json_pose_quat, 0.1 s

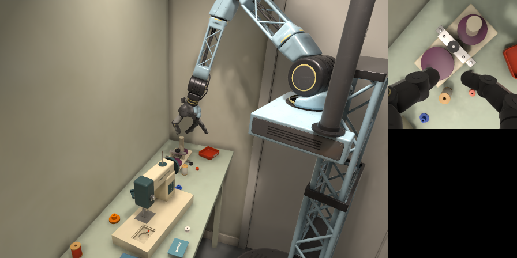R 655 3 202, 29 1 -96, -43 -89 -14, 28, tips 0 -30 174, 30 123 159, 0 22 175, -30 123 159. Camera -188 999 817, 56 -72 -42, -78 -63 3
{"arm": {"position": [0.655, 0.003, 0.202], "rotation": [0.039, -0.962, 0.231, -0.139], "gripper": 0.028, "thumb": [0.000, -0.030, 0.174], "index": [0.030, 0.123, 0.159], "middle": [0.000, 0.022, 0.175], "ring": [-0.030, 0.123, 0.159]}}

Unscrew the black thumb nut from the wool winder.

{"arm": {"position": [0.661, 0.004, 0.195], "rotation": [0.035, -0.958, 0.256, -0.119], "gripper": 0.033, "thumb": [0.000, -0.031, 0.175], "index": [0.030, 0.125, 0.157], "middle": [0.000, 0.026, 0.177], "ring": [-0.030, 0.125, 0.157]}}
